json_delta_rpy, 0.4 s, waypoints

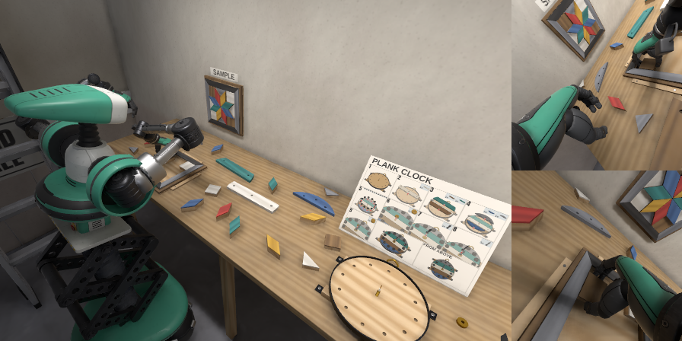R 436 151 29, 0 -1 -100, 100 1 0, 51, tips 15 11 125, 24 77 125, 6 77 125, -10 42 56, -22 42 51. L 405 416 187, 1 -1 -100, -86 51 -1, 36, tips 15 -21 125, 24 -72 126, 6 -72 125, -10 -40 66, -22 -40 59. Base. Camera -170 -952 764, 63 53 -57, 65 -76 2

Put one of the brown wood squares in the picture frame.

{"right": {"position": {"x": -0.8, "y": 0.7, "z": -2.8}, "grip": 0.37, "thumb": {"thumb_x": 0.6, "thumb_y": 10.9, "thumb_z": -0.5}, "index": {"index_x": -0.3, "index_y": -5.2, "index_z": -0.4}, "middle": {"middle_x": -0.1, "middle_y": -7.5, "middle_z": -1.8}, "ring": {"ring_x": -0.4, "ring_y": -0.5, "ring_z": 0.5}, "little": {"little_x": 0.6, "little_y": -0.9, "little_z": 0.8}}, "left": {"position": {"x": -0.2, "y": -0.1, "z": -0.1}, "grip": 0.37, "thumb": {"thumb_x": 0.2, "thumb_y": 0.8, "thumb_z": 0.0}, "index": {"index_x": 0.0, "index_y": 0.1, "index_z": 0.0}, "ring": {"ring_x": 0.0, "ring_y": 0.2, "ring_z": -0.6}, "little": {"little_x": 0.2, "little_y": 0.1, "little_z": -0.7}}}
